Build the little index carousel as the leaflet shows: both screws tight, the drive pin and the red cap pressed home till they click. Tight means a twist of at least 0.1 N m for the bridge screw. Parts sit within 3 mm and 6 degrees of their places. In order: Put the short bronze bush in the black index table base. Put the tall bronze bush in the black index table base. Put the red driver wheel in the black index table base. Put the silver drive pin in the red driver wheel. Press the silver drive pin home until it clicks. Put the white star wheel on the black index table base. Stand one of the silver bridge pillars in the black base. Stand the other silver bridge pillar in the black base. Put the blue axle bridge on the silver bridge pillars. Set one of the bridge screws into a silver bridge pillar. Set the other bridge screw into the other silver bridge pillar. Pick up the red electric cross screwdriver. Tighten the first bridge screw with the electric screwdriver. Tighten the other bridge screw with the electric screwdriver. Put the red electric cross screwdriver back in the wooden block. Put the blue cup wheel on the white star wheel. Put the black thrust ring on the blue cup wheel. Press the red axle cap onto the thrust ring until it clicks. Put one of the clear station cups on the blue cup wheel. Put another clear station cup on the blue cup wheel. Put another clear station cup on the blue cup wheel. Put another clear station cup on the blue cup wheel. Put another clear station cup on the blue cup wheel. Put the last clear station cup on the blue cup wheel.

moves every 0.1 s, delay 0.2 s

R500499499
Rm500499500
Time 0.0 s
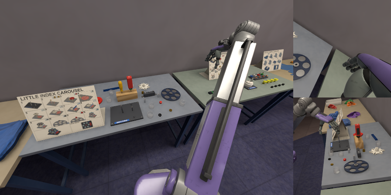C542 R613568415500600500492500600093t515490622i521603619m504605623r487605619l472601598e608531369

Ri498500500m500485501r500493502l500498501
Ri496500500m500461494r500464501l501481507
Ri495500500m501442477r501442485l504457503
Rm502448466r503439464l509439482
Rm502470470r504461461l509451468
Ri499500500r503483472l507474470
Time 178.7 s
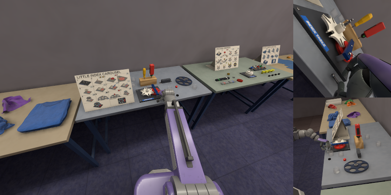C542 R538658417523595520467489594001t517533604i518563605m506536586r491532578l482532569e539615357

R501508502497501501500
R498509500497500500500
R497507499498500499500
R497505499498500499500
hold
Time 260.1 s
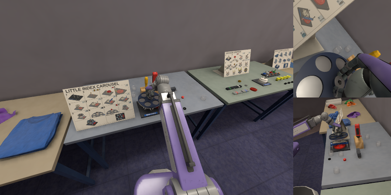C542 R506632394504600501443502582023t517527622i524565623m508566623r492528564l483531557e527590349

R501487499
R501492499
hold
R501497499
hold
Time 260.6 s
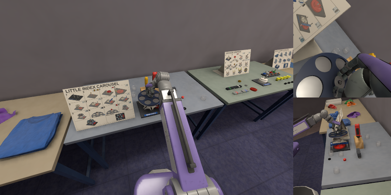C542 R509626396504600501443502582023t517527622i524565623m508566623r492528564l483531557e530584351

hold
R501498499
R502500499
R502502499
R502503499500499500500
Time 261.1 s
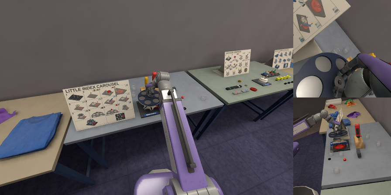C542 R510626396504600501443502582023t517527622i524565623m508566623r492528564l483531557e530584351

R501503499
R501503500
R500503499
R501503499
R501503499t503535484i497482495
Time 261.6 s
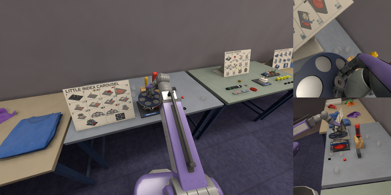C542 R510629396504600500443502582023t517527622i524565623m508566623r492528564l483531557e530587351

R501503499
R500503499
R501502499
hold
hold
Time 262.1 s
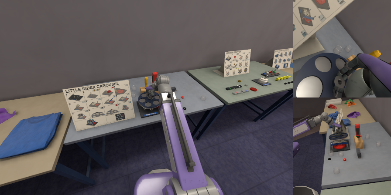C542 R507633394504600500442502582023t517527622i525565623m508566623r492528564l483531557e527591349

hold
R500499499500501501500
R500502499500502501500
R501504499
R501505499
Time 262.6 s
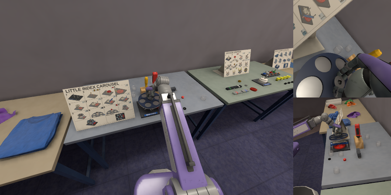C542 R510633396504600500443502582023t517527622i525565623m508566623r492528564l483531557e530590351

R501505499
R501504499
R501501499
hold
hold
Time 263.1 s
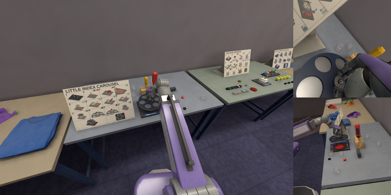C542 R507639394504600500444502583023t517527622i525565623m508566623r492528564l483531557e527595349

R501498499
R501499499
hold
hold
hold
R501499499t501519494i498491498m499490497
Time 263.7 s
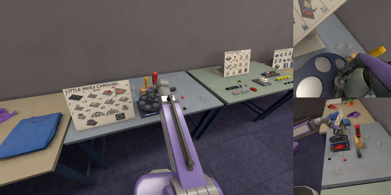C542 R507639394504600500444502583023t517527622i525565623m508566623r492528564l483531557e527595349

R501500499t499500500i500499500m500499500r500500501
Rt500499500i500501500m500501500r500500501
Rr500500499
Rt500500499i500501499m500501499r500500499
Ri500501500
Rt500496500i500505500m500504500r500500501
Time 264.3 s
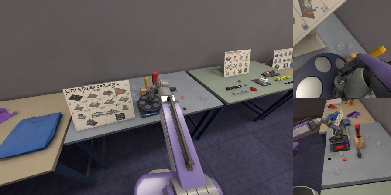C542 R510638396503600500444502583028t516525622i525567623m508568624r492528565l483531557e530594351

R500498499t500493500i499508500m499508500r500500504l499501504
R500496499t499493500i499508500m499509500r499502509l500500506
R501492499t499496500m499505500l500500510
R501490500t499499500r499502508l500501507
R501491500m500499500r500501503
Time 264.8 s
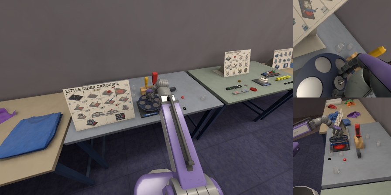C542 R510638396504600500444502583041t516519622i524575623m507576623r492529569l482532560e530594351

R501494500r500501503l500501502
Rl500500502
Rl500500504
Rl500500503
hold
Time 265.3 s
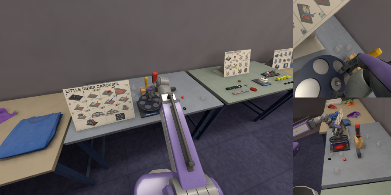C542 R510634396504600500444502583044t515518622i524577623m507577623r491531577l482532567e530591351

Ri500501500
Rt500494501i498508500m499491496
Rt500484502i495518499m498475487
Rt500476500i494523496m499468478
Rt500478499i494519496m501471470
Ri496510497m501483477
Rm501493487
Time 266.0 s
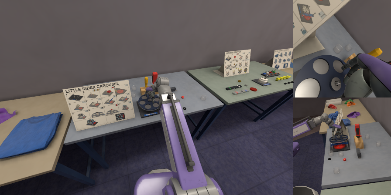C542 R510634396504600500444502583058t515500623i519597621m505549607r491531578l482532570e530591351

Rm500497494
hold
R501497499t500501500
R501492499
R506488499t500503500i499497501
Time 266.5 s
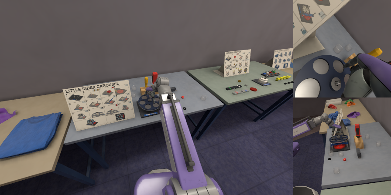C542 R510634396504600500444502583064t515490622i516603619m506536587r491531578l482532570e530591351

R513484499t500505501i500495502r500500499
R524488498t500515502i500486503m500499497r500499496l501500498
R534498498t500501499i500499500m500501500r500500499l500500501
R541506498500500501500t500501499i500499500m500501501
R543509497t500499499i500501500r500500501
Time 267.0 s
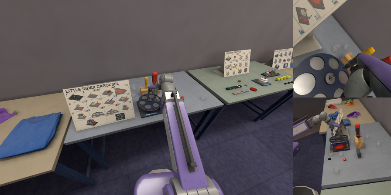C542 R517629395503600500444502583050t515500623i516594621m506536586r491531577l482532569e534587351

R545511497t500503499i500496501
R545511497500500500500t500504500
R545510497t500504500i500495499
R544510497500501501500t500504499
R544511497i500494494
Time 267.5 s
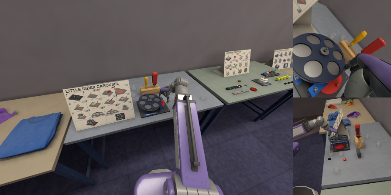C542 R539634394502600501444500583048t515501622i516593621m506537587r491531578l482532570e552591349

R544511498t500503497
R545510498500500500500t500503496i500496493
R544510497t500504493i500497494
R544510497500500500500t500506491i500496493
R543511497i500496494
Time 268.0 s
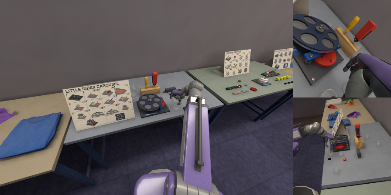C542 R562640393500600501444499583039t515507618i516585614m506537587r491531578l482532570e571596348

R540514497500500500500t500506493i500495494
R535517498t501506495i501496496
R527523498500500500500i501496498
R519528499t501504498i501496500
R511527499t500504498i500496500
